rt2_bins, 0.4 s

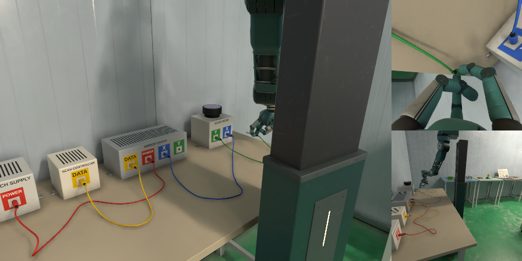R 434 -332 862, 52 13 -84, 82 21 54, 21, tips 0 29 106, 11 7 149, -12 7 149. Base. Camera -492 544 1324, 81 -48 -33, -51 -86 0

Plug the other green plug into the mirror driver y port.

0 96 167 174 126 123 126 245 128 128 128 128 128 128 128 128 128 128 128 128
